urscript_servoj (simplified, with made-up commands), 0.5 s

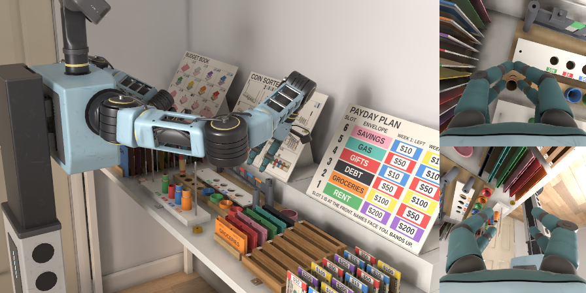R joints 85 64 -74 91 -67 106 -8, 438 -293 251, -27 32 -91, -77 -64 0, 60, tips 19 -38 131, 19 38 131, -19 38 131, -19 -38 131. L joints 83 56 -102 124 -132 77 1, 474 206 109, 45 12 -88, 25 -97 0, 0, tips 19 8 130, 19 -6 130, -19 -18 131, -19 15 131. Torso joints 712. Base. Camera -395 -1441 788, 49 80 -34, 85 -52 0
right: servoj([1.4756, 1.1161, -1.2881, 1.5850, -1.1703, 1.8509, -0.1321])
right: rq_move(119)
right: set_thumb([0.019, -0.038, 0.131])
right: set_index([0.019, 0.038, 0.131])
right: set_middle([-0.019, 0.038, 0.131])
right: set_ring([-0.019, -0.038, 0.131])
left: servoj([1.4573, 0.9802, -1.7762, 2.1709, -2.2981, 1.3449, 0.0157])
left: rq_move(255)
left: set_thumb([0.019, 0.008, 0.130])
left: set_index([0.019, -0.006, 0.130])
left: set_middle([-0.019, -0.018, 0.131])
left: set_ring([-0.019, 0.015, 0.131])
set_torso([0.712])
set_base([0.000, 0.000, 0.0000])

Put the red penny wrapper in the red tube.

right: servoj([1.4735, 1.1169, -1.2890, 1.5852, -1.1713, 1.8487, -0.1340])
right: rq_move(118)
right: set_thumb([0.019, -0.039, 0.131])
left: servoj([1.4878, 0.8926, -1.7497, 2.1977, -2.2395, 1.5067, 0.2240])
left: set_thumb([0.019, 0.007, 0.130])
left: set_index([0.019, -0.001, 0.129])
left: set_middle([-0.019, -0.014, 0.129])
left: set_ring([-0.019, 0.010, 0.129])
set_torso([0.713])
set_base([0.000, 0.000, 0.0002])
